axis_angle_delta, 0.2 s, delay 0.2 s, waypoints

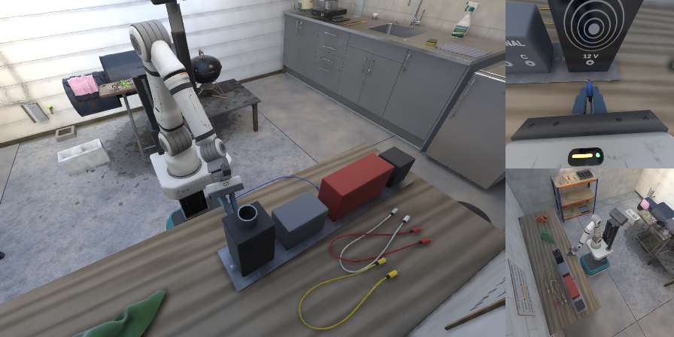R 514 47 964, 72 -10 -68, -1 -99 14, 11. Base. Camera 940 -99 1596, -64 34 -69, 50 86 -4

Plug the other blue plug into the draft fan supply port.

position: 1.2 -0.3 -0.9; rotation: -0.42 0.26 0.87 0.6; gripper: 0.1
base: 0.0 0.0 0.0
